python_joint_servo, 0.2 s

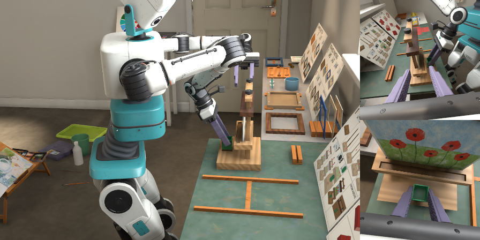R joints 104 -7 -122 113 -111 75 141, 382 5 68, 46 -14 -87, -28 -96 1, 39. L joints 77 50 -75 65 140 -92 90, 496 195 237, -24 -83 -50, -96 27 0, 50. Torso joints 345. Base. Camera 53 -1485 796, 9 92 -38, 99 -11 -4
right.servo_j([1.812, -0.125, -2.131, 1.967, -1.938, 1.315, 2.466])
right.gripper.move(0.039)
left.servo_j([1.338, 0.865, -1.302, 1.133, 2.445, -1.606, 1.570])
left.gripper.move(0.050)
torso.move(0.345)
base.move(0.000, 0.000, 0.000)

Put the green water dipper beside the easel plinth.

right.servo_j([1.796, -0.131, -2.146, 1.959, -1.955, 1.310, 2.475])
right.gripper.move(0.001)
